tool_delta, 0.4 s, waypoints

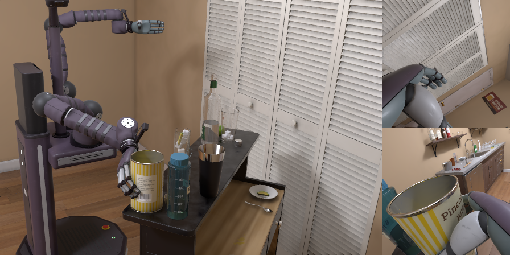R -110 667 1240, 67 59 -45, -54 -4 -84, 103, tips 16 -15 141, 20 103 140, 4 103 141, -13 102 136, -27 95 121. L -204 285 2323, 46 -10 -88, -89 4 -46, 114, tips 15 24 137, 21 -109 141, 4 -109 141, -13 -110 136, -28 -111 118. Camera 742, 2 35 94, 100 -5 0

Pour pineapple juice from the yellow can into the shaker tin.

R500500499500500500491t500502501i500498500m500499500r500500500l500501500 L500499500500500500500
